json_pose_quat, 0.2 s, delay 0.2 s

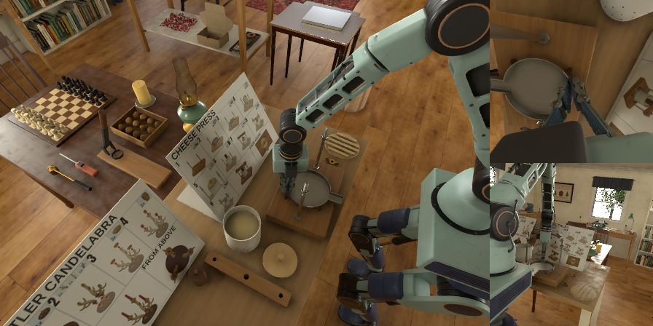R 473 29 65, -4 -1 -100, 92 38 -4, 5. Base. Camera 392 502 833, 26 -53 -80, -92 -39 -3
{"arm": {"position": [0.473, 0.029, 0.065], "rotation": [0.013, -0.555, -0.832, 0.014], "gripper": 0.005}, "base": [0.000, 0.000, 0.000]}

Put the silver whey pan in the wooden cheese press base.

{"arm": {"position": [0.472, 0.028, 0.065], "rotation": [0.013, -0.555, -0.831, 0.014], "gripper": 0.019}}
